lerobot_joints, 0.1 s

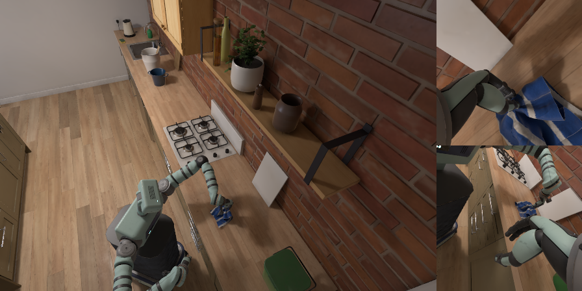R joints 98 84 -63 113 155 -82 -14, 431 -168 147, -1 0 -100, 0 100 0, 40, tips 12 13 104, 18 66 105, 3 66 106. L joints 118 78 -99 114 107 -107 142, 538 299 76, 0 0 -100, -66 -75 0, 0, tips 12 -28 105, 19 -39 105, 7 -41 106. Torso joints 176. Camera 697 -514 1590, -21 65 -73, 94 34 3
{"right_j1.pos": 98.3, "right_j2.pos": 83.8, "right_j3.pos": -62.6, "right_j4.pos": 113.4, "right_j5.pos": 154.8, "right_j6.pos": -81.9, "right_j7.pos": -13.9, "right_grip.pos": 49, "right_thumb_x.pos": 12.4, "right_thumb_y.pos": 13.3, "right_thumb_z.pos": 104.4, "right_index_x.pos": 17.8, "right_index_y.pos": 65.6, "right_index_z.pos": 105.5, "right_middle_x.pos": 3.4, "right_middle_y.pos": 65.9, "right_middle_z.pos": 105.5, "left_j1.pos": 117.9, "left_j2.pos": 78.3, "left_j3.pos": -99.3, "left_j4.pos": 113.8, "left_j5.pos": 106.6, "left_j6.pos": -106.7, "left_j7.pos": 141.9, "left_grip.pos": 0, "left_thumb_x.pos": 12.5, "left_thumb_y.pos": -28.2, "left_thumb_z.pos": 105.0, "left_index_x.pos": 19.2, "left_index_y.pos": -39.4, "left_index_z.pos": 104.6, "left_middle_x.pos": 6.7, "left_middle_y.pos": -40.5, "left_middle_z.pos": 105.9, "t1.pos": 176.1}

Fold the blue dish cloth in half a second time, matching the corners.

{"right_j1.pos": 98.5, "right_j2.pos": 83.9, "right_j3.pos": -62.6, "right_j4.pos": 113.4, "right_j5.pos": 155.0, "right_j6.pos": -82.1, "right_j7.pos": -13.8, "right_grip.pos": 50, "right_thumb_x.pos": 12.5, "right_thumb_y.pos": 13.1, "right_thumb_z.pos": 104.4, "right_index_x.pos": 17.8, "right_index_y.pos": 66.0, "right_index_z.pos": 105.5, "right_middle_x.pos": 3.4, "right_middle_y.pos": 66.0, "right_middle_z.pos": 105.5, "left_j1.pos": 113.3, "left_j2.pos": 78.5, "left_j3.pos": -97.7, "left_j4.pos": 111.3, "left_j5.pos": 102.0, "left_j6.pos": -103.7, "left_j7.pos": 138.7, "left_grip.pos": 0, "left_thumb_x.pos": 14.4, "left_thumb_y.pos": -50.7, "left_thumb_z.pos": 96.2, "left_index_x.pos": 16.3, "left_index_y.pos": -28.2, "left_index_z.pos": 99.2, "left_middle_x.pos": 4.4, "left_middle_y.pos": -32.5, "left_middle_z.pos": 101.5, "t1.pos": 175.2}
